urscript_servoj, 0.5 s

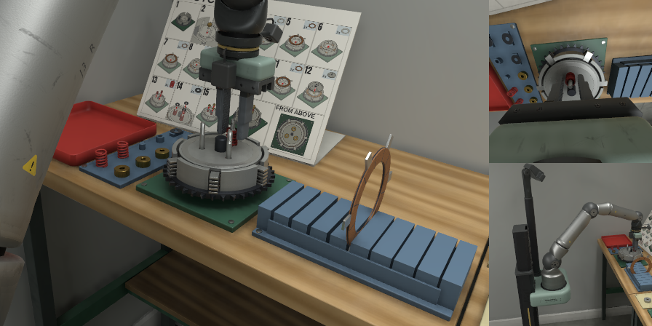R joints -17 38 0 74 0 69 17, 625 177 89, 0 0 -100, 0 -100 0, 28. Torso joints 441. Camera 23 -224 372, 77 48 -43, 55 -83 7
servoj([-0.2916, 0.6625, 0.0040, 1.2847, -0.0019, 1.1977, 0.2929])
rq_move(191)
set_torso([0.441])

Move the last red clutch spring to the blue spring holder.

servoj([-0.2930, 0.6618, 0.0025, 1.2849, -0.0014, 1.1972, 0.2989])
rq_move(255)
